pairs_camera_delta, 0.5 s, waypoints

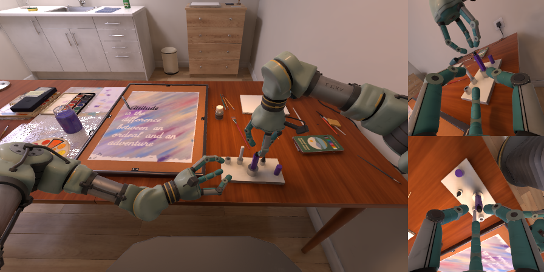R 179 33 580, 0 74 67, -93 24 -27, 33, tips 0 -25 147, 22 12 146, -21 12 147. L 56 107 569, 89 -30 33, 45 60 -66, 44, tips 0 30 147, 26 -15 147, -26 -15 146. Base. Head 0 42. Camera 1311, 0 -74 -67

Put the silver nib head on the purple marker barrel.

R: position x=+19 y=-16 z=+8 rotation rx=-0.1 ry=-47.5 rz=-42.8 grip=+1 thumb thumb_x=+0 thumb_y=+0 thumb_z=+0 index index_x=+0 index_y=+0 index_z=+0 middle middle_x=+0 middle_y=+0 middle_z=+0 | L: position x=+0 y=+0 z=+0 thumb thumb_x=+0 thumb_y=+0 thumb_z=+0 index index_x=+0 index_y=+0 index_z=+0 middle middle_x=+0 middle_y=+0 middle_z=+0 | base forward=+0 left=+0 turn_left=+0.0
